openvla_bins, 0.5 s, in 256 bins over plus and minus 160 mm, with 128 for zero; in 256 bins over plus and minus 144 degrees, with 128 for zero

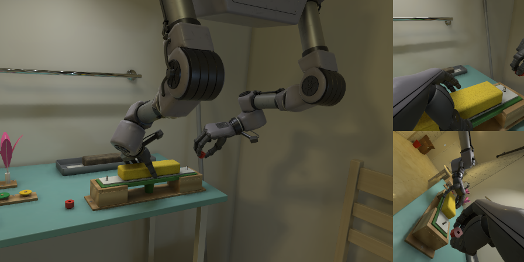R 23 79 1151, -53 78 33, -80 -33 -51, 18, tips 15 31 124, 22 64 125, 5 63 125, -12 43 56, -28 40 50. L -152 118 1050, 33 76 56, 46 39 -80, 72, tips 15 -4 124, 25 -91 125, 5 -89 125, -15 -90 121, -37 -89 109. Base. Camera 431, 7 -98 -20

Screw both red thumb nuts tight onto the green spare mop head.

128 128 128 128 128 128 7 128 128 128 128 128 128 128 128 128 128 128 128 128 128 128 129 116 126 128 128 128 197 128 128 128 128 128 128 128 127 128 128 128 128 128 128 128 128 128 128
